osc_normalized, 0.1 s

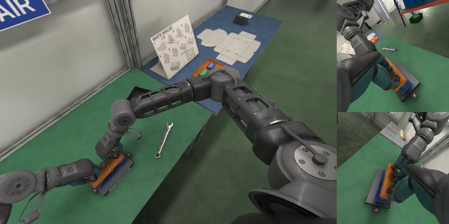R 485 -55 116, 1 0 -100, 20 98 0, 11, tips 15 28 124, 15 65 125, 6 43 71, -10 40 66. L 485 54 118, 1 0 -100, 25 97 0, 11, tips 15 -29 125, 15 -65 125, 7 -44 74, -10 -41 66. Base. Camera 204 -55 701, 35 -43 -83, -78 -63 0

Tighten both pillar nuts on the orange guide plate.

[0.000, 0.006, 0.001, 0.000, 0.000, 0.000, 0.77, 0.000, 0.000, 0.000, 0.000, 0.000, 0.000, 0.000, 0.000, 0.000, 0.000, 0.000, 0.000, 0.000, 0.000, 0.000, 0.000, 0.000, 0.000, 0.77, 0.000, 0.000, 0.000, 0.000, 0.000, 0.000, 0.000, 0.000, 0.000, 0.000, 0.000, 0.000, 0.000, 0.000, 0.000]
